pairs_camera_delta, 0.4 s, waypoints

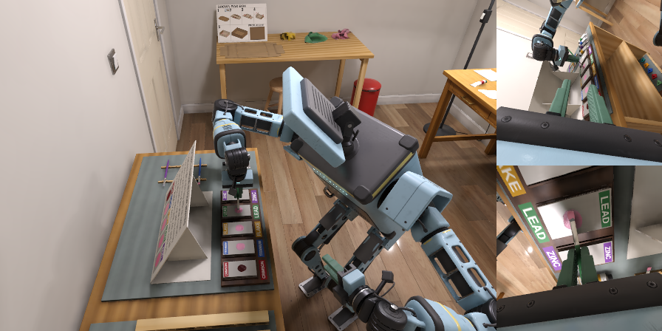R -40 111 1278, 0 65 76, -100 5 -5, 8. L 219 269 906, -42 -39 82, 23 83 51, 28. Base. Camera 972, -1 -78 -63

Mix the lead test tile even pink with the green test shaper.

R: position x=-2 y=-17 z=+21 rotation rx=-0.1 ry=+0.0 rz=+0.0 grip=-3 | L: position x=+0 y=-1 z=+0 | base forward=+0 left=+0 turn_left=+0.0
